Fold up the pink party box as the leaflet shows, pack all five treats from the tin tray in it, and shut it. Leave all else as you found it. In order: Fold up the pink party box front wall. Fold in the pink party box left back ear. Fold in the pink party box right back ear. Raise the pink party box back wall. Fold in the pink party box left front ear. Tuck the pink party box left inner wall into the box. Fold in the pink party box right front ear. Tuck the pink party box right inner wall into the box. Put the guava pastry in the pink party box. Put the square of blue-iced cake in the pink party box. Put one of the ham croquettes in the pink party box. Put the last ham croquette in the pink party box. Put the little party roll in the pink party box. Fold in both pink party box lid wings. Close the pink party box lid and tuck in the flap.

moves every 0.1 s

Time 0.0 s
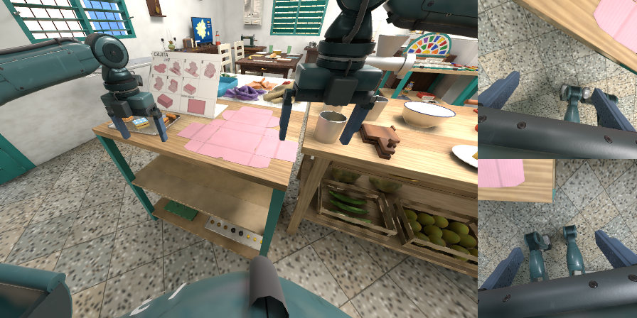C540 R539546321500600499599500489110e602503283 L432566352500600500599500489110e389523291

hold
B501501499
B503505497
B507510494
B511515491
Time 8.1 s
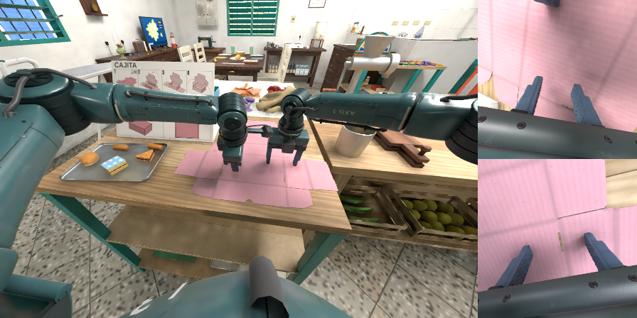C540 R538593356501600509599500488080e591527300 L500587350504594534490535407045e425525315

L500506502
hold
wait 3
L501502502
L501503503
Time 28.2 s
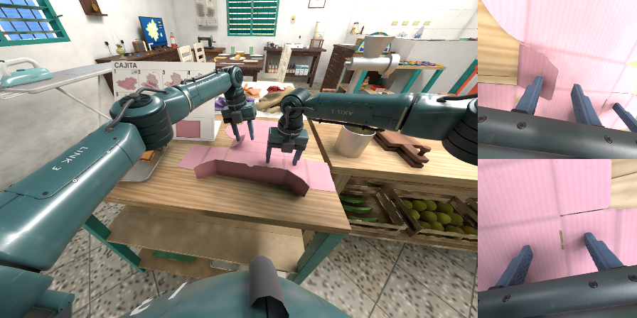C540 R538593358501600510599500487080e590527301 L509585381525597495595475480045e458535319

L507523501
L503515502
L501506502
hold
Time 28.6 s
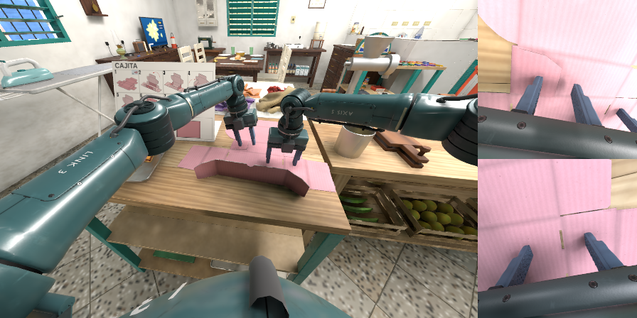C540 R538593358501600510599500487080e590527301 L510589381525597495595474480045e458538319

hold
L497495495502500500460
L493488487504500499460
L491484484504500499461
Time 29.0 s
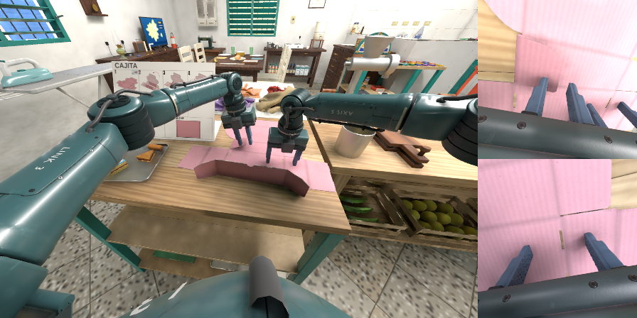C540 R538593358501600510599500487080e590527301 L507585377526597499594475479025e448536320

L492488480505500500500
L493497472507500501500e458487495
L493507466507500502500e461490493
L495519469506500502500e471497494
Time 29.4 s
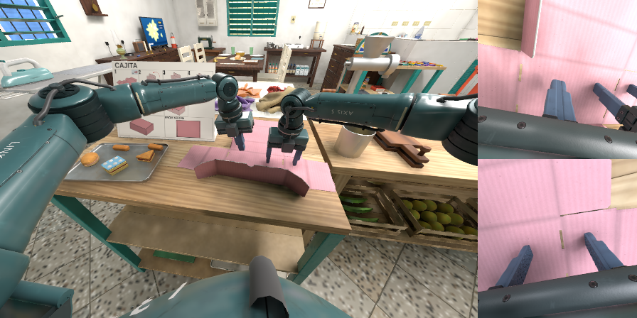C540 R538593358501600510599500487080e590527301 L504584364524597510595479477000e430531318

R500521499499498500510 L497529476505500502500
R503504503498502500500 L498531487
R509485509498507500500 L499526496
R521480524498507502500 L500518500
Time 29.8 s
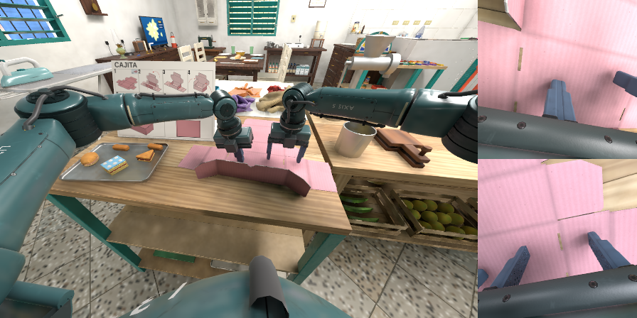C540 R540589360501600508598500481090e589526301 L504592359523596514595480477000e424532316

R529488534496502504500
R530506534494500504500
R523515527496500503500
R513518516498500501500
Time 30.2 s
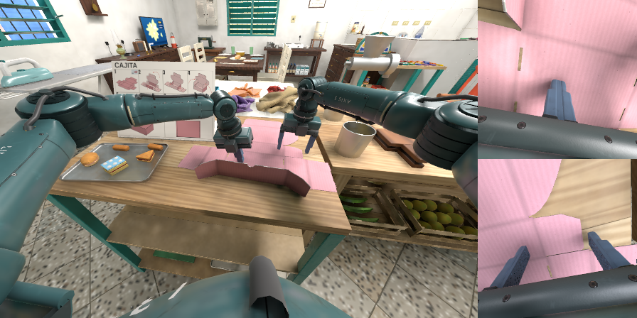C540 R551591373496600501598504480090e584531304 L503592359523596514595480477000e424533316

R504519506
R500513502
hold
hold
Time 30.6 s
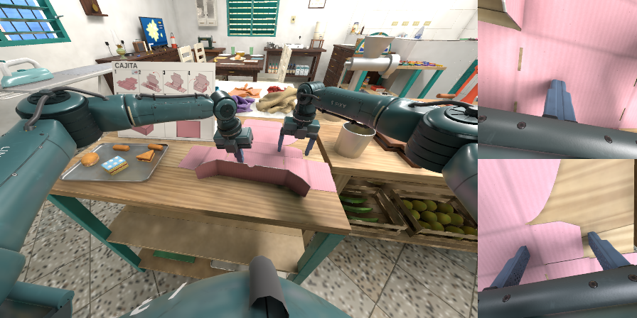C540 R552594373498600501598502480090e582533305 L504592359523596514595480477000e425533317

R495505503
R490504504
R488503505
R490503504
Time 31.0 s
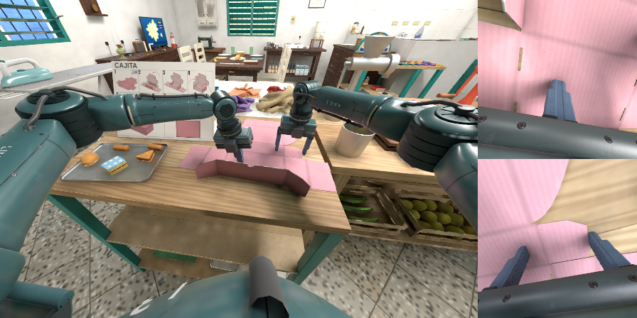C540 R549593374498600501598502480091e579534305 L503592359523596514595481477000e424533317

hold
hold
R493499502
R493494503
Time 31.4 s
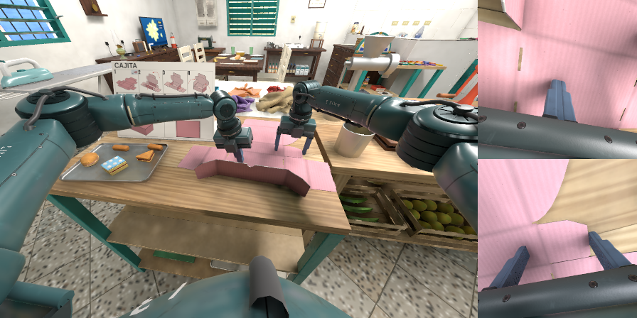C540 R549593374498600501598502479092e579534305 L503592359523596514595481477000e424533317

R492490503500499502500
R491489502
R489489502
R487488503501500504500
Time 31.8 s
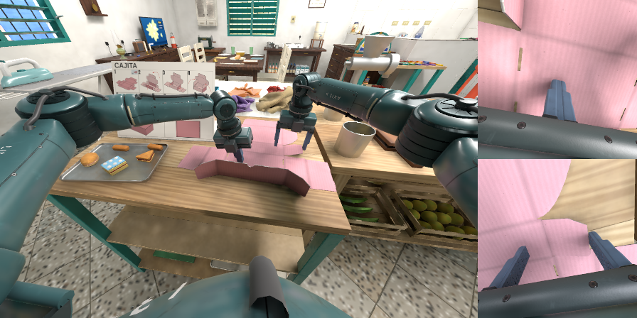C540 R548587375498600501598502480092e577531306 L503592359523596514595481477000e424533317

R485487503501500506500
R482487503501499507500
R480489504501499507500
R478492505501500509487
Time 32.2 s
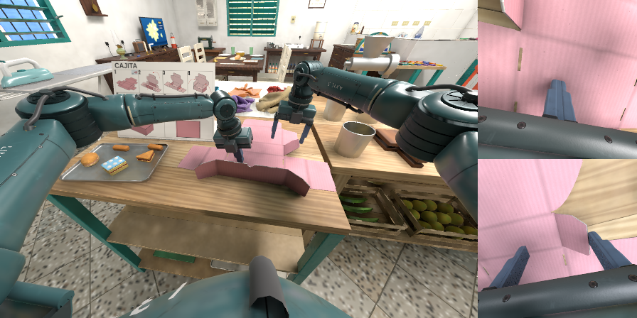C540 R544580376492600503598509480091e576529306 L503592359523596514595481477000e424533317

R477497505501500511500
R475502505502499512479
R475510505502499511500
R480509507502500509481 L500518500
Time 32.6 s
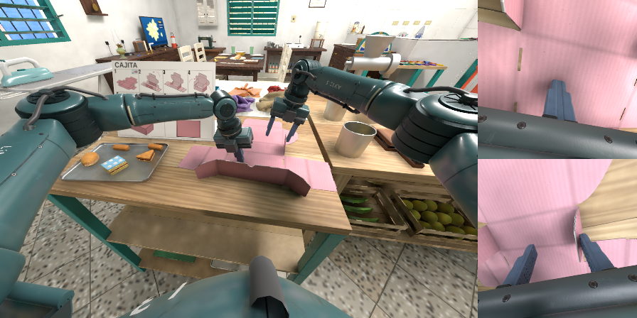C540 R535580377478598505596522481062e576530306 L503592359523596514595481477000e425532316

R482513506501500506500
R484521505500500503488
R489525504
R495523503
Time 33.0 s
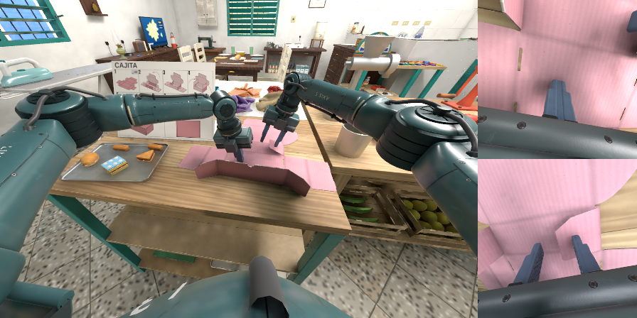C540 R529586378475597505595526481045e572534307 L503592359523596514595480477000e425533316

R498515502
R500507502
hold
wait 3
R501503502
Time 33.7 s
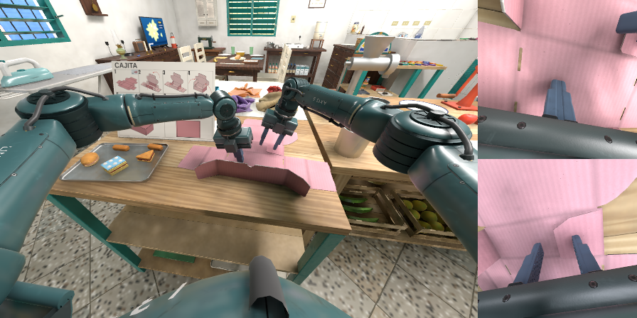C540 R528590378475597505595526481045e572536307 L503592359523596514595480477000e425533317

R501504503
hold
hold
R505493504499500498500 L500521500
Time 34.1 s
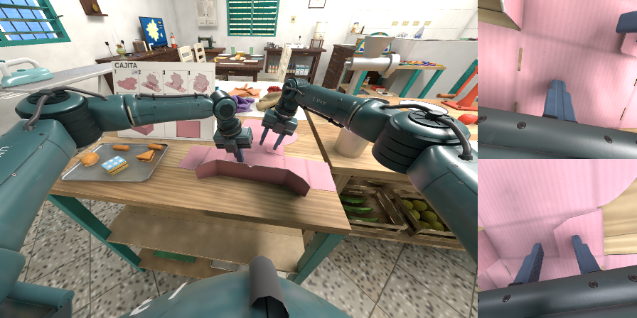C540 R529590379475597505595526481045e572536307 L503592359523596514595480477000e425533317

R511483506499500496487 L500524500
R520484505499500493500 L500525500
R528492504498500490474
R526501503501500489500
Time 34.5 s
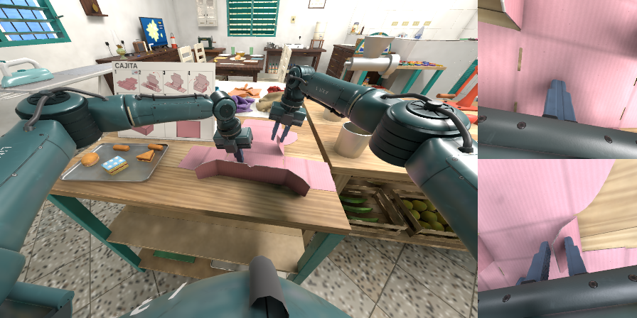C540 R537584380485599504597516480023e568533307 L503592359523596514595480477000e424533317

R521506503505501489500
R520509504506501489500e517492496
R517511505506500490500e513492496
R510506504504500494500
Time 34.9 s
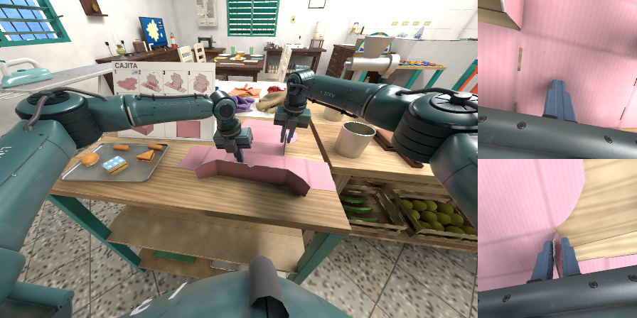C540 R546586381502599513598501481013e575529306 L503592359524596514595480477000e424533317

R504504502
hold
hold
hold
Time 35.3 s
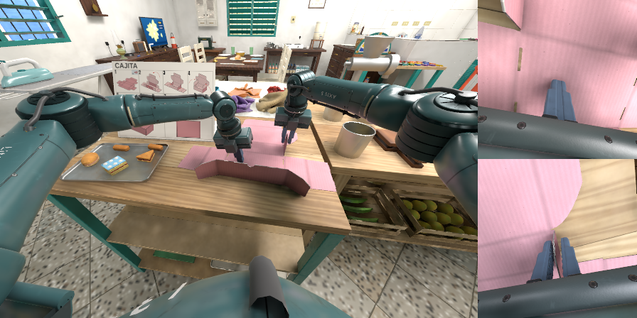C540 R546586381502599514598500480013e576529306 L503592359523596514595480477000e424533317

R500502502500500500496
hold
R501502502499500500496
R501503503499500500497
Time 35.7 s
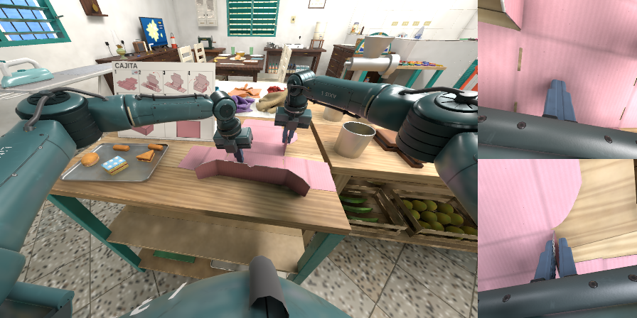C540 R546586381502599514598500480004e576529306 L503592359523596514595480477000e424533317

hold
R502503502500500499497
hold
hold
R502502501499501500505
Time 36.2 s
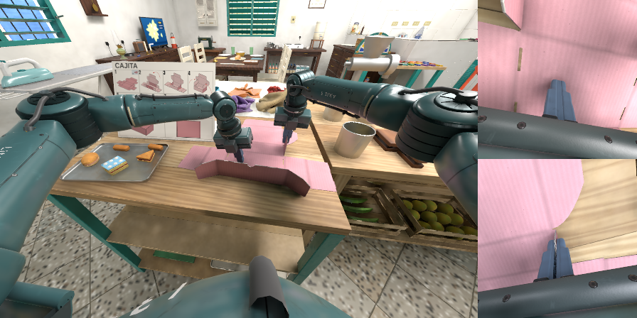C540 R545586381502599514598501481001e576529306 L503592359524596514595480477000e424533317

R501496494
R499489485499500499500
R496487479
R495490475
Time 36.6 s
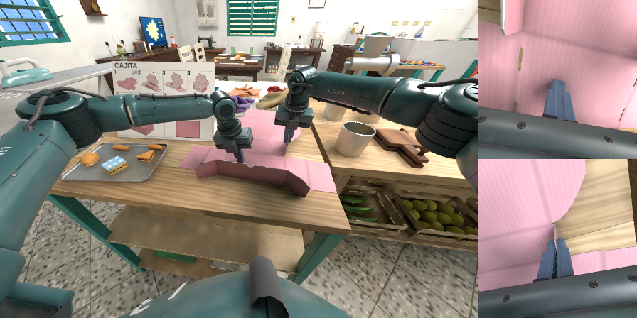C540 R545583377503599516598500479002e582525303 L503592359524596513595480476000e424533317

R493496473
R493503472
R493511473
R493517474
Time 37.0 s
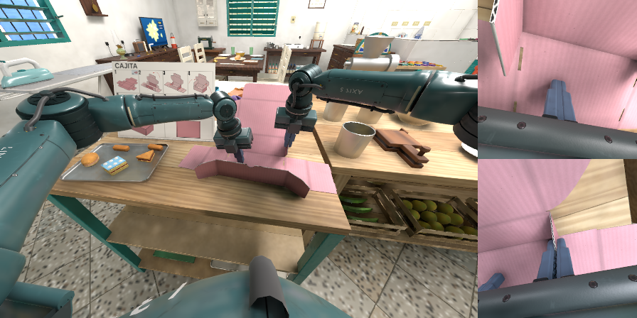C540 R543581365503598517598501479002e590521300 L504592359524596514595480476000e424533317

R494523477
R495529480
R497533488
R499535495497499500500
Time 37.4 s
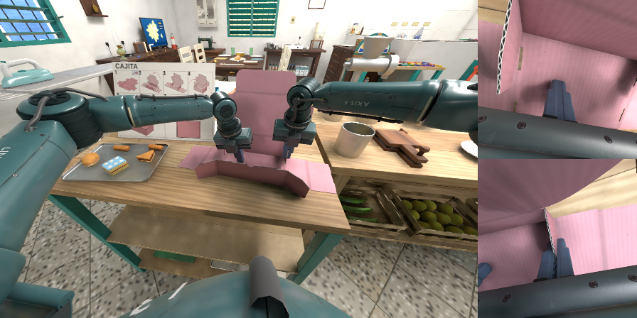C539 R541587357503599516598500479002e593522299 L504592359524596514595480476000e424533317

R500536500
R500533503
R501526504
hold
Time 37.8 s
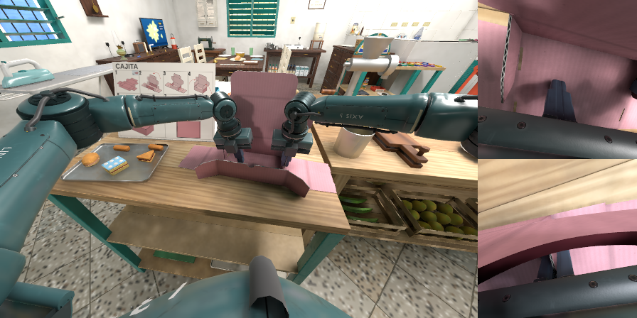C539 R541593356503599516598500480002e594526300 L504592359524596515595480476000e424533317

hold
L498500500
L495476499498501504500e501483498
L486455498499500505500e495472494
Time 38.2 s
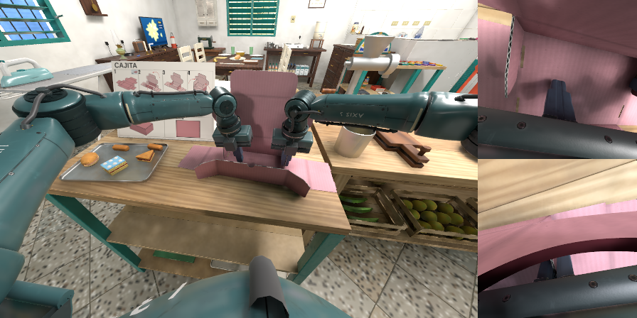C540 R541593356503599514598500480002e594525299 L502588358521597513596482476000e424530316

L476449493500499507500e488469490
L470464479500499510500
L470479464501499512500
L471491455501498512500
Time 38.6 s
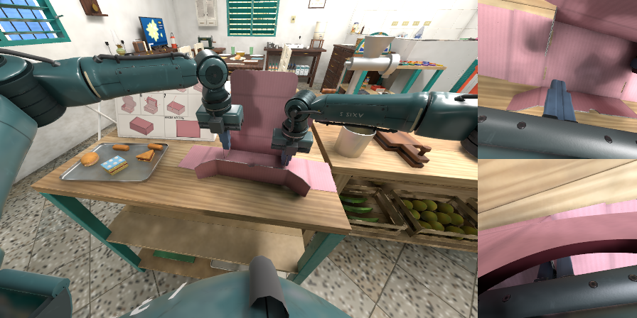C540 R541593356503599514598500480002e594525299 L491571348508599515597496478000e417519311

L473499452501498512500e483485487
L476509456501498511500e487490490
L480519466500499509500e490497494
L488530484
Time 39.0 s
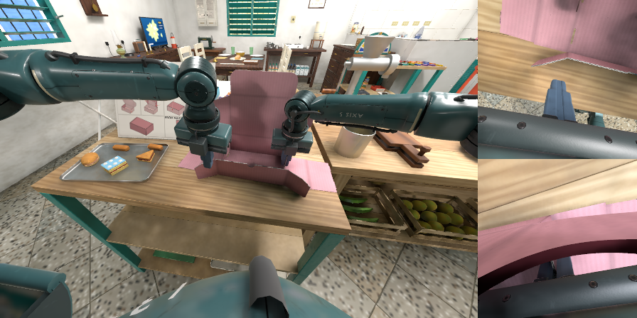C540 R541593356503599514598500480002e594525299 L480573329492598517597511480000e411515306

L494539500499500502500
L494539512
L491534519500500499500
L487522527501500495500
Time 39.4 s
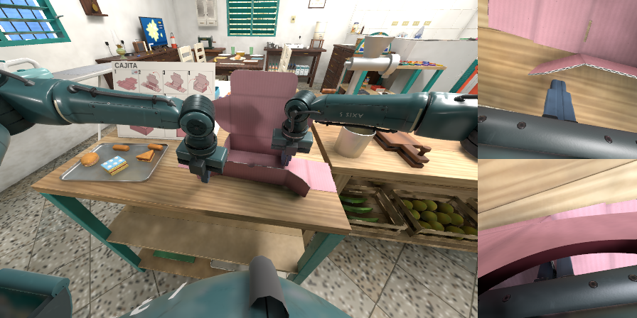C540 R541593356503599514598500480002e594525299 L477588332491598517597512481000e409522308

L485511534501501490500
L491505539499502487500e480512490
L501503540496503486500e493509497
L514501537492502488500
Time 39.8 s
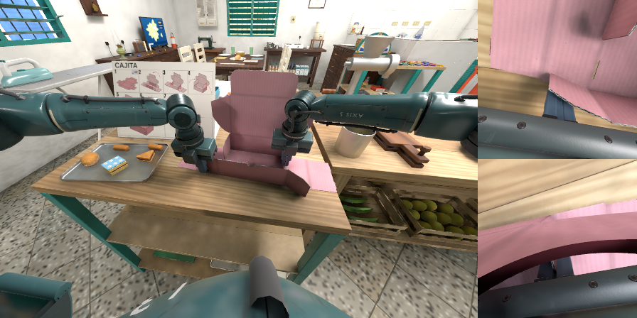C540 R541593356503599514598500480002e594525299 L473591347509598515597494478000e402528305

L524501531488502491500
L533502521485501495500
L538502511485500499500
L538502498489500504500
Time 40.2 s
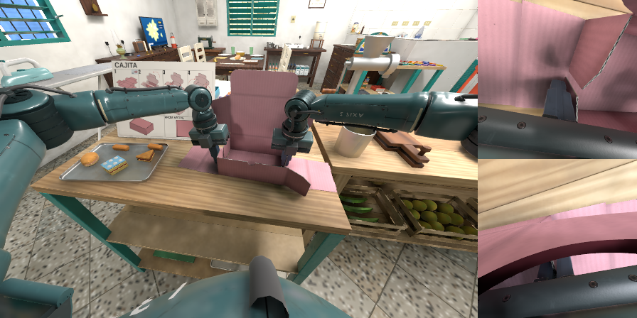C540 R541593356503599514598500480002e594525299 L486590356518598495596481479000e417531314

L534502486493500509500
L527502476497500512500e532488507
L520502472501501512500
L510502482502501507500
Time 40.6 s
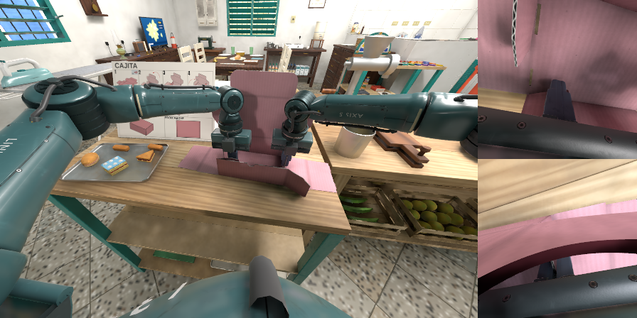C540 R541593356503599514598500480002e593525299 L498591346502599490598496479000e431528318

L503502495
hold
L500502502499500500500
hold
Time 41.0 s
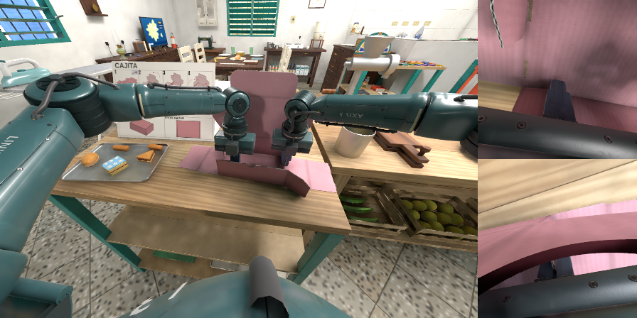C540 R541593356503599514598500480002e594525299 L499591344500600491598498479000e432527318

hold
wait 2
L501502503
hold
hold
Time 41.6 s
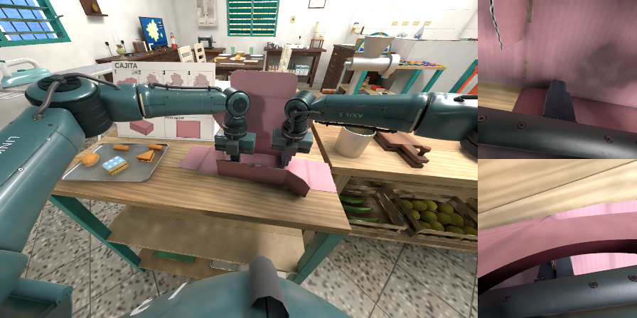C540 R541593356503599514598500480002e594525299 L499591345500600490598498479000e432527318

hold
L493501517499499494500
L484499530498499489540
L473498530500499488540
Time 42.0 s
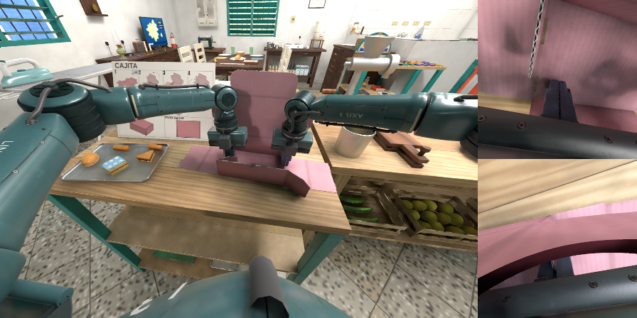C540 R541593356503599514598500480002e594525299 L494590352511599489597487480005e428530317

L468496523504500491540
L462497518506500496540e465498487
L457497516507500500540e468495486
L454498519504500505540e480494490
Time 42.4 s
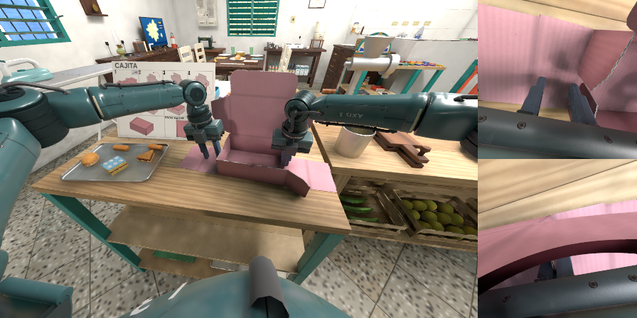C540 R541593356503599514598500480002e594525299 L477588359516599499596485479041e413530312

L453499523501500509540e491496495
L462506521500500509540
L472515515500500507536
L485520509
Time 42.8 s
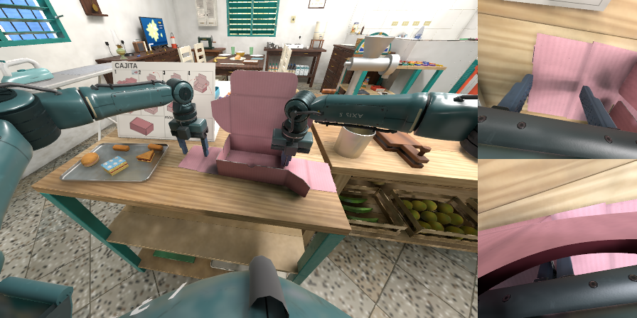C540 R541593356503599514598500480002e594525299 L461591366504600499598495478077e410530310

L496518504500500502500
L500511503
L499509503
hold
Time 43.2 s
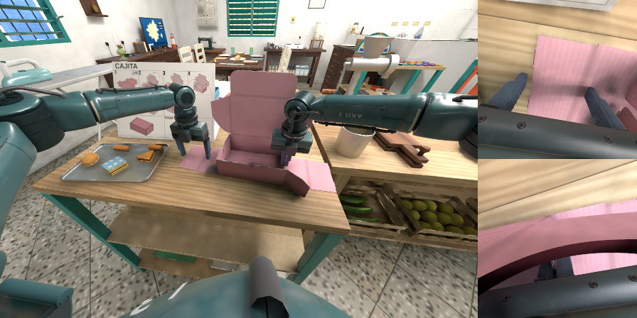C540 R540593356503599514598500480002e593526299 L462593367503600500598497478089e411531311

hold
L505506501499499499500
L510505499
L513504498
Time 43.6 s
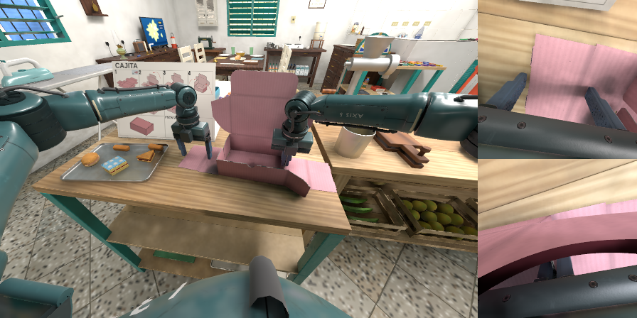C540 R541593356503599514598500480002e594525299 L463593366502600500598498480091e412531311

L511504499
L508505500
L507504500
L508500500
L508495499
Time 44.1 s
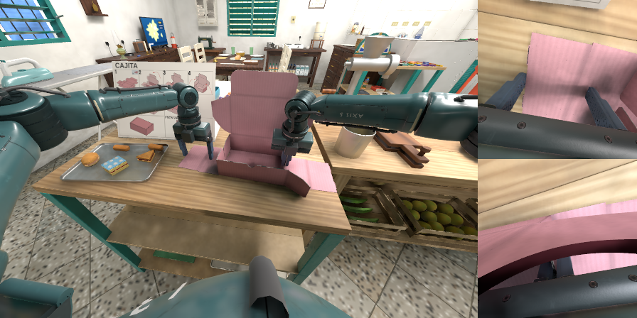C540 R541593356503599514598500480002e594525299 L464593366502600499598498480092e412531312

L509490499
L511488499
L513487500499500497500e504491500
L515487499499500496500
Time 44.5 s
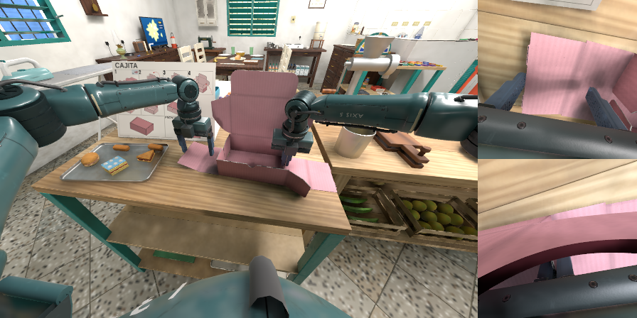C540 R541593356503599514598500480002e594525299 L465587365502600499598498480093e413528311

L518486498499501494500
L521486497498501493500
L525489497498501492500
L528491496498501490500
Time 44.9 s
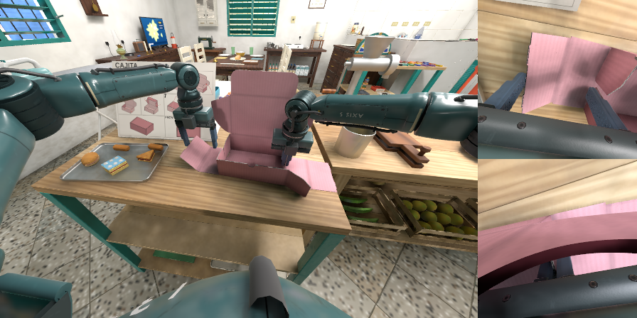C540 R541593356503599514598500480002e594526299 L470579365507600499598493481093e414525312

L528489496497501488500
L522485497497501489500
L518476498498500491500
L518474498498500493490
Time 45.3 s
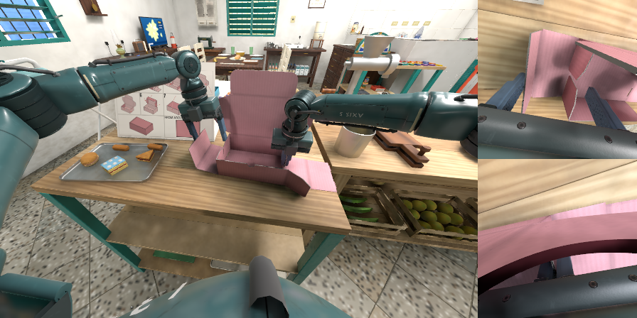C540 R541593356503599514598500480002e594525299 L479571362520598496596479480090e415525312

L519476498498500494500e508490501
L520480498499500495477
L523485498
L526490497499500499482
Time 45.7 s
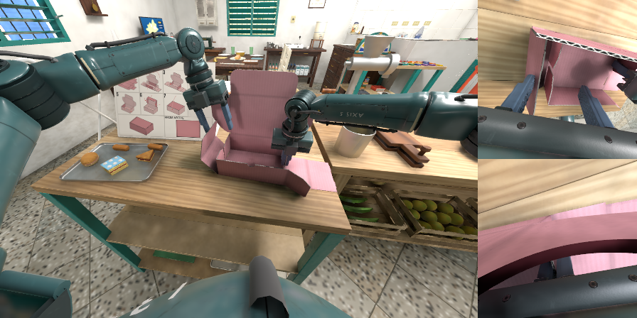C540 R541593356503599514598500480002e594525299 L488561361527596495594473480066e420521313

L530496496
L531501496500500500485
L526507497
L519511498e510501503
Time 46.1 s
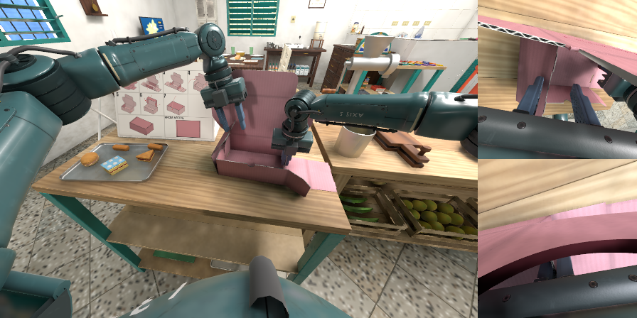C540 R541593356503599514598500480002e593525299 L500561358527596495594473480042e427520315

L509509500e505499501
Re498504502 L503505501
hold
hold
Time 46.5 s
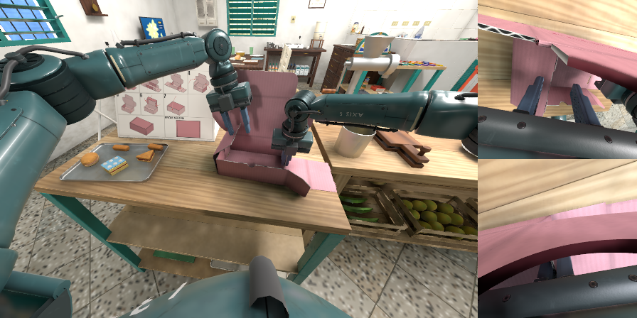C540 R541593356503599514598500480002e593525299 L502562357527596495594473480042e429520315

hold
hold
L500503503
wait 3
L479491507500500503500
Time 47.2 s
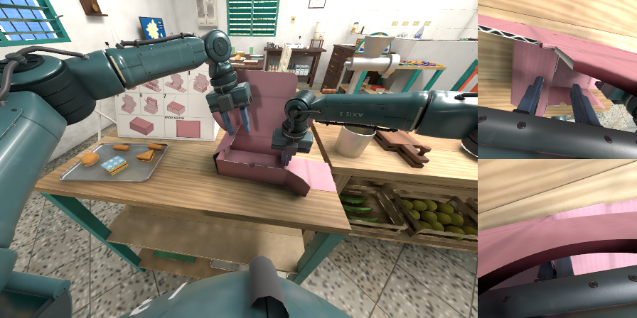C540 R541593356503599514598500480002e593525299 L501562358526596495594473480042e429520315

L457480512501500506500
L446481515501500506500
L445490515501500507500e478493490
L443500515501500506500e476497490
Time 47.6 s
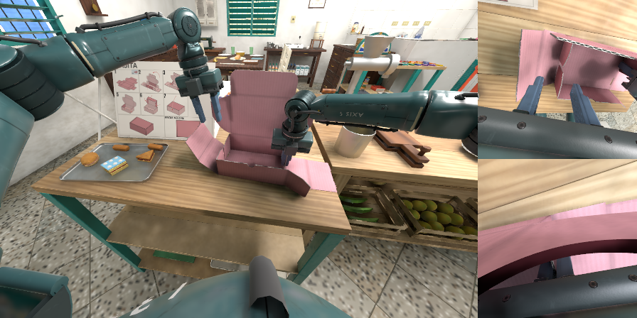C540 R541593356503599514598500480002e593525299 L478555363517598497596483480042e420517311

L445510514e474504491
L449521513499500498500
L456529512498500494500
L470539509497500488500
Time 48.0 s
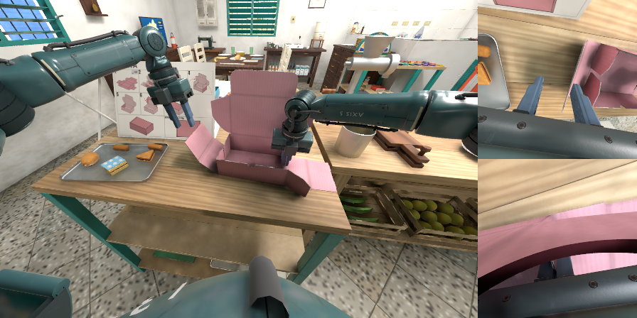C540 R541593356503599514598500480002e593525299 L457564367523597496595477480042e408522307

L486546505496500483500
L508550500495500481500
L526545497496500483500e495529501
L536524495497500488500e503514504
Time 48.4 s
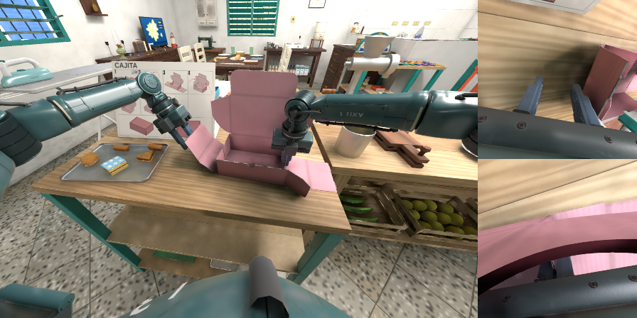C540 R541593356503599514598500480002e593525299 L462583366547588490586452482042e401536305

L539501494498500493500e507500504
L538485493e511493507
L534478494
L532479495
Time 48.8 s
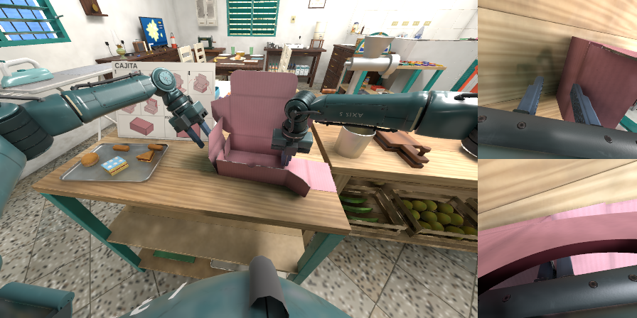C540 R541593356503599514598500480002e593525299 L477576363550586489584448482042e405535308

L532485496
L532493496500500499500
L530502496500500500500
L519511498501500507500
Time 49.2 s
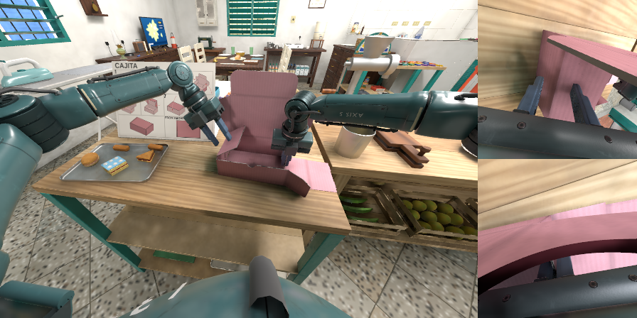C540 R541593356503599514598500480002e593525299 L490573360549586490585450482042e411533311

L508516500503500517500e519486506
L502517501505500525500e528478508
L501515502506500528500e534478508
L501510502504499519500
